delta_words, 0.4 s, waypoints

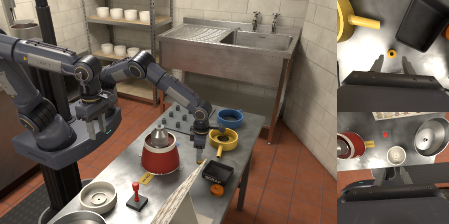R -239 524 781, 0 100 0, -46 0 -89, 40. L 134 791 996, 0 100 0, -22 0 -98, 52. Base. Camera 839, 0 50 87, 100 1 0

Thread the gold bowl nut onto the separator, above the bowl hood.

R right 0 L right 4 down 35 away 2 tipaway 0 B500500500
